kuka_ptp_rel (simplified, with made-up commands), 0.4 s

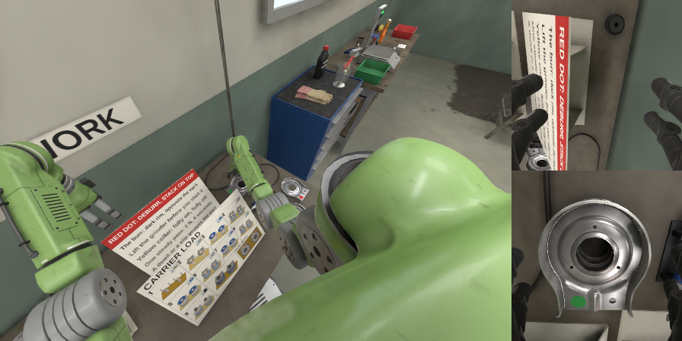R joints 10 16 22 61 138 123 -74, 558 -279 89, 0 0 -100, -93 -37 0, 126, tips 19 -74 147, 18 74 147, -18 74 147, -18 -74 147. L joints 2 3 88 29 116 152 -44, 562 218 337, 8 1 -100, 93 37 8, 97, tips 18 57 147, 18 -56 147, -18 -56 147, -18 56 147. Torso joints 837. Base. Camera 94 -43 855, 49 -35 -80, -57 -82 0

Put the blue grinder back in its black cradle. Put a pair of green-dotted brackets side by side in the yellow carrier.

R: PTP_REL {A1 -0.02, A2 -0.92, A3 2.00, A4 -1.38, A5 0.29, A6 -0.50, A7 0.32}
L: PTP_REL {A1 13.70, A2 -7.94, A3 0.97, A4 10.58, A5 -0.98, A6 2.28, A7 -11.50}
L: GRIP(126.1)
L: SET_thumb({thumb_x -0.1, thumb_y 11.3, thumb_z 0.2})
L: SET_index({index_x 0.0, index_y -11.5, index_z 0.3})
L: SET_middle({middle_x 0.0, middle_y -11.5, middle_z 0.3})
L: SET_ring({ring_x 0.0, ring_y 11.4, ring_z 0.3})
